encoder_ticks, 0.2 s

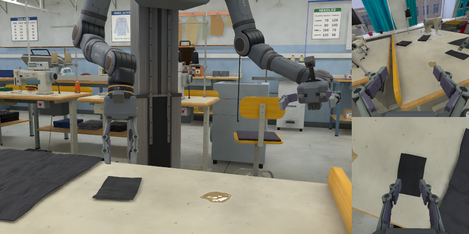R joints -20 13 99 4 -63 28, 373 -308 73, 28 -12 -95, -40 -92 0, 46. L joints 7 12 63 99 -62 66, 542 120 195, 51 -84 -21, -86 -49 -13, 106. Torso joints 903. Camera 1105 -550 287, -87 47 -15, 47 88 1
1818,2200,3174,2097,1337,2371,46,2122,2180,2769,3173,1341,2800,106,903

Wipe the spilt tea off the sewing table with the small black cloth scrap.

1832,2195,3142,2095,1354,2365,46,2122,2180,2768,3173,1341,2800,106,903
